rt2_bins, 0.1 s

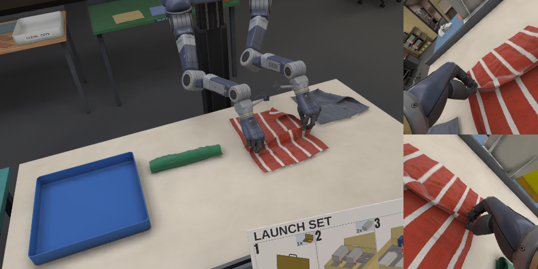R 694 -100 18, 0 0 -100, 100 5 0, 0, tips 15 37 125, 24 51 125, 7 52 126, -10 43 56, -22 42 51. L 693 119 58, 7 0 -100, -100 -4 -7, 0, tips 14 -39 125, 25 -49 125, 6 -51 125, -10 -43 56, -22 -42 51. Base. Camera 1659 -556 916, -77 19 -60, 31 95 -10

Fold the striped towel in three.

0 127 127 140 128 118 128 255 128 128 128 128 128 128 128 128 128 128 128 128 128 128 128 126 127 134 128 122 128 255 128 128 128 128 128 128 128 128 128 128 128 128 128 128 128 128 128 128
